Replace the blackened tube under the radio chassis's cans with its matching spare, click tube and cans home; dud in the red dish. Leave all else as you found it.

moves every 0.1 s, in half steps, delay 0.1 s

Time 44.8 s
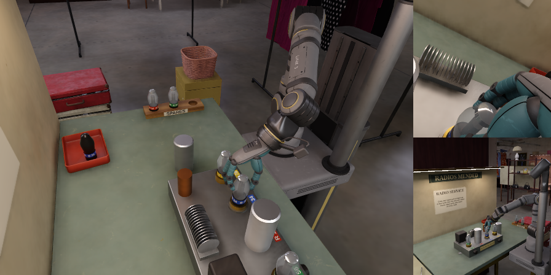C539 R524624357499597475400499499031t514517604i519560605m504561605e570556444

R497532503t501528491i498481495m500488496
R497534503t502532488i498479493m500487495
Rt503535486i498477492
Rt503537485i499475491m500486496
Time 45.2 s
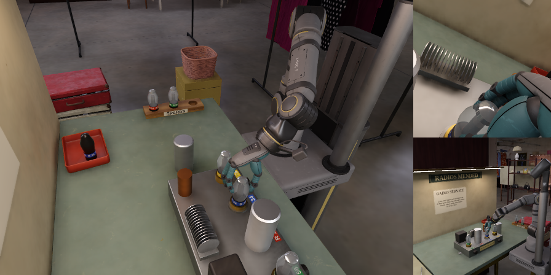C539 R524625357498596474400498499031t514517604i518560605m504561605e570556444

hold
hold
hold
R499522499
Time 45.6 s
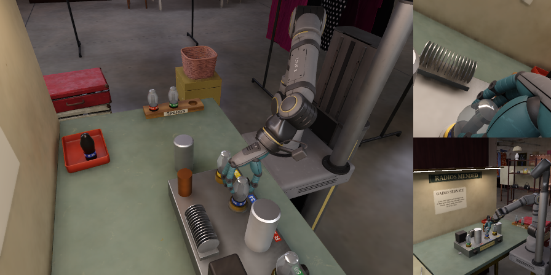C539 R524626357499596474400498499030t516517604i521560605m504561605e570556444

R499516499
R499510499
R499504499
R499498499
R499494499
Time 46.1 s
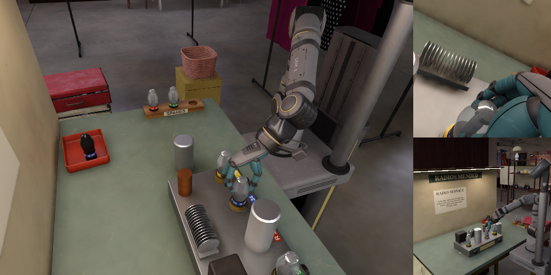C539 R524625357499597474400499499030t515517604i521559605m504561605e570556444

hold
hold
hold
Rt502529490i497482494m500489496
Rt500510498i499494499m500496499
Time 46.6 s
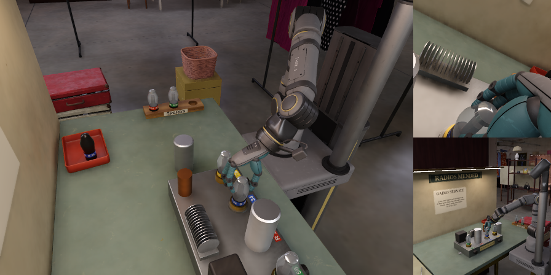C539 R524625357499597475400499500031t514517604i520559605m504561605e570556444

R497500500t500499500i500501500m500501500
Rt500499500i501501500m500501500
R499500501t500499500i501502500m500502500
R499496501t501499500i501502500m500502500
R499482501t500495500i500505500m500506500
R499462501t499490500i498510500m500510500
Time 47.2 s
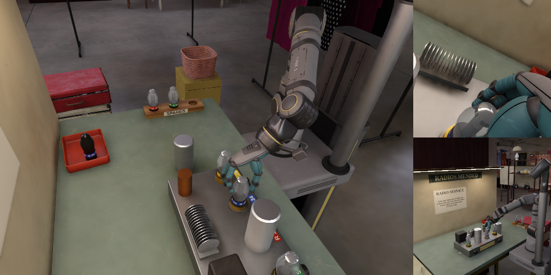C539 R524624357499597475400499500037t514514604i521562605m504564606e570556444

R497438503500506500500t499486500i497515500m500515500e493500517
R494422510497512500500t499484500i497518500m500517500
R475426534497524500500m500511500
R457442563497532500500
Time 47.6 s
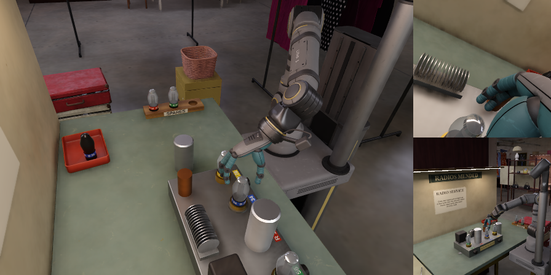C539 R524614358498597474400499503069t513498605i519580606m504581606e569556447

R440464589497534500500
R431480602497532500500
R426494608497528500500e498514565
R426502611497524500500
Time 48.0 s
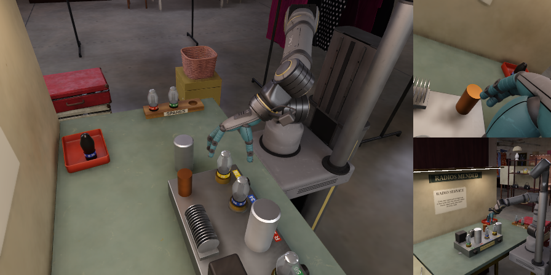C539 R516608369493596473402499520077t513494604i518584605m504583606e569557454

R424508612497522500500
R426514611499524501500
R424522609499528501500e512512538
R428530605497530500500e511508526
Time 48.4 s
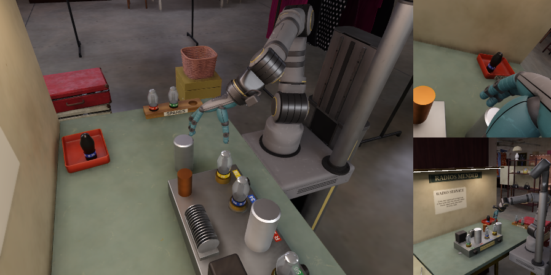C539 R502610390489596473406499535077t513494604i518584605m504583606e570560465

R436544593497534500500e509502511
R448554577497534500500
R466554550497530500500
R480546528499524501500
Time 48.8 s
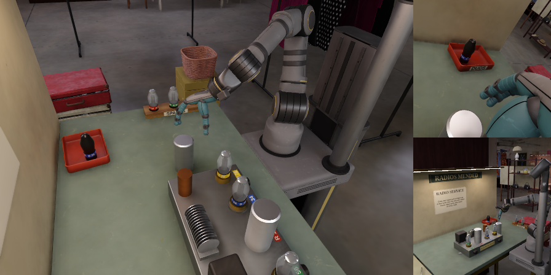C539 R493615403485595473413500549077t513494604i518584605m504583606e571560467

R492528512
hold
R499504501500502500500
hold
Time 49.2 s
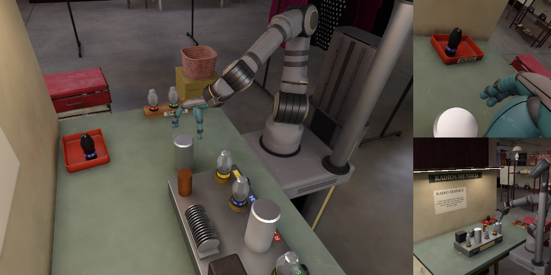C539 R490621407481595474419500558077t513494604i518584605m504583606e572559463

hold
R497514497
R494528495
R491548489
R488558487
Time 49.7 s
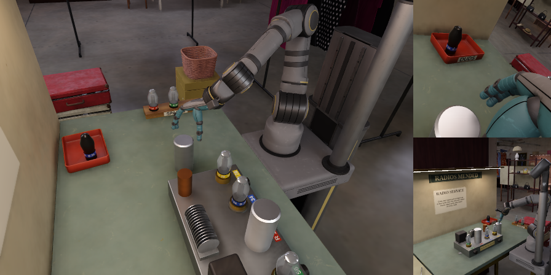C539 R490624406481595474419500558077t513494604i518584605m504583606e571558461

R489556488
R490546491
R494528495
hold
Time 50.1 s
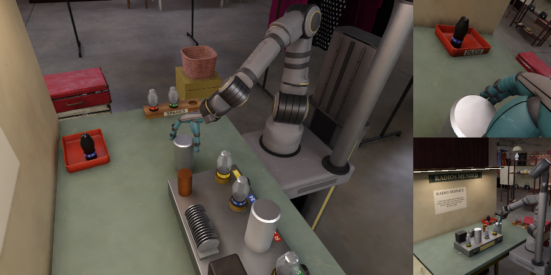C539 R488632405481595475419500558077t513494604i518584605m504583606e570557455

hold
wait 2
Rt500506500i500495500m500496500
hold
hold
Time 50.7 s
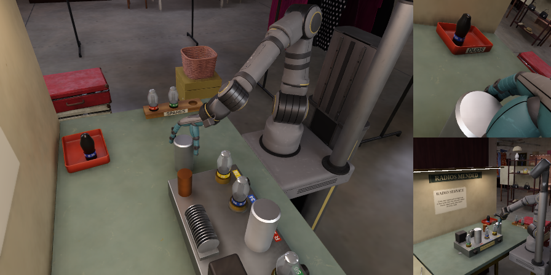C539 R488634404481595474419500558075t513495604i518583605m504583606e570557453

Rt499505500i500496500m500496500
Rt499505500i500495500m500496500
Rt500506500m500496500
Rt500505500i500495500m500496500
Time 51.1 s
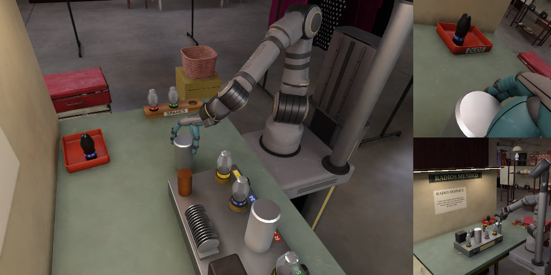C539 R488634404481595474419500558058t513505604i518575605m504576606e570557453

Rt500505500i500495500m500495500
Rt500501500m500495500
Rt500499500i500501500m500495500
Rt500508500i500496500m500498499
Rt501525497i499486499m500495499
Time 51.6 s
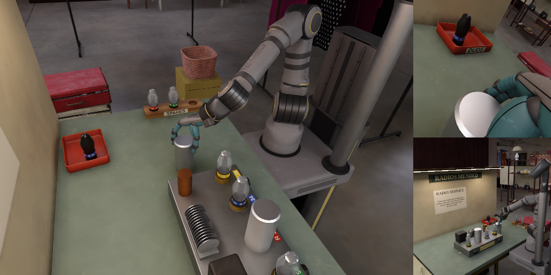C539 R488634404481595474419500558056t513504604i518573605m504572606e570557453

Rt503539491i499476496m500490497
Rt503540489i499474495m500487497
R499488499t504540488i499472494m500485497
R499470499
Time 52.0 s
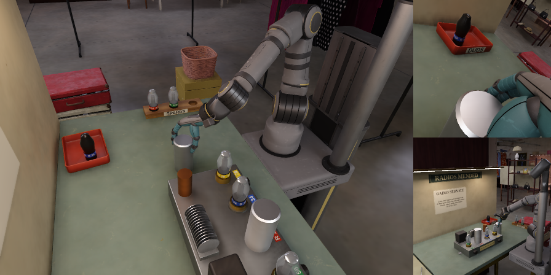C539 R488634404481595474419500558051t513509605i518572605m503572605e570557453

R499440499500496500500m501485497e502508540
R500408497500490500500
R502384494500484500500
R508370491500480500500
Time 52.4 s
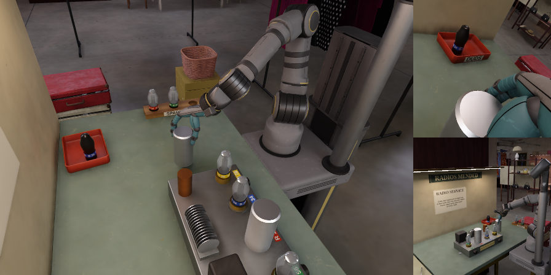C539 R488621404482595474416500555051t513509605i518572605m503572605e571558461

R512364484500478500500e498516544
R518364476500476500500e493512532
R528370463500474500500e488506516
R538380448499472499500e489500501
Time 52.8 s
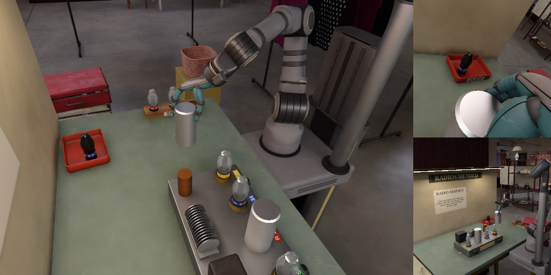C539 R491601401485595472411500545051t513509605i518572605m503572605e570560466

R550396432500468500500e487496488
R563418417500468500500e487494478
R572446404500468500500
R579472396500472500500
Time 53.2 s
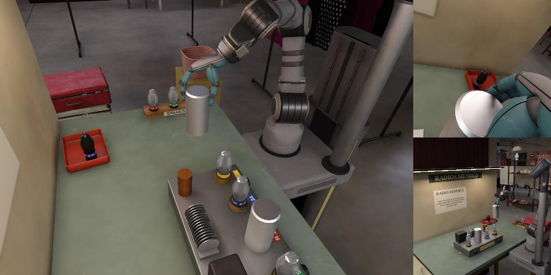C539 R500585389491595470404500529051t513509605i518572605m503572605e568560465

R583492392500476500500
R583506392499480499500
R582518393499480499500
R576528399499478499500
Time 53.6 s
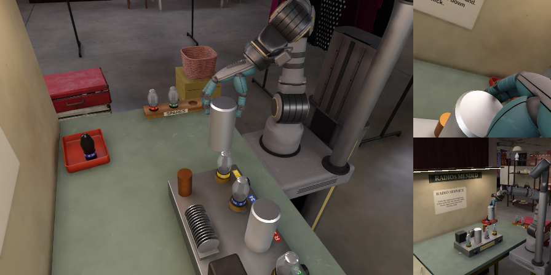C539 R513583371495595469401500515051t513509605i518572605m503572605e568558458

R563536417500476500500
R542540444500478500500t502540488e495496482
R522534469499482499500
hold
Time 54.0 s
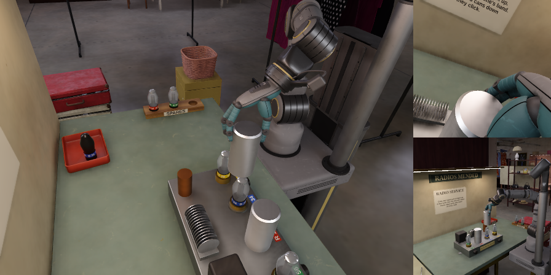C539 R524589358499595469400499503051t512509605i518572605m503572605e569556451

hold
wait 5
R497498503
hold
hold
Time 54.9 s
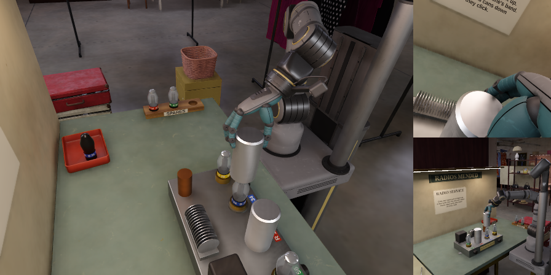C539 R524591357500595468400500500051t511509605i518572605m503572605e568556451

R499520501t505540488m500485498
R500546503499500499500
R500580503
R499602501
